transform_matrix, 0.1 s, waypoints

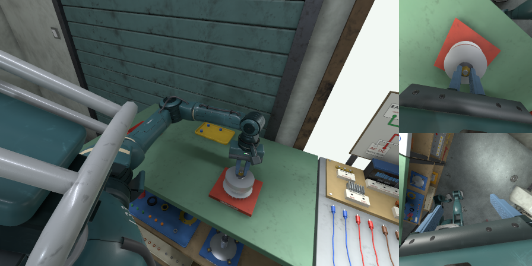R 384 -318 322, 0 0 -100, 0 -100 0, 110. L 464 297 116, 0 0 -100, -94 35 0, 18. Base. Camera 202 -155 633, 17 80 -58, 98 -18 4
right matrix: 1.000 -0.002 0.000 0.384 -0.002 -1.000 0.000 -0.318 0.000 0.000 -1.000 0.322; gripper: 0.110
left matrix: -0.347 -0.938 0.004 0.464 -0.938 0.347 -0.001 0.297 0.000 -0.004 -1.000 0.116; gripper: 0.018
base: 0.000 0.000 0.000

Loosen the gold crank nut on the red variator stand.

right matrix: 1.000 -0.002 0.000 0.384 -0.002 -1.000 -0.001 -0.317 0.000 0.001 -1.000 0.322
left matrix: -0.088 -0.996 0.004 0.464 -0.996 0.088 0.000 0.297 -0.001 -0.004 -1.000 0.114; gripper: 0.000
base: 0.000 0.000 0.001
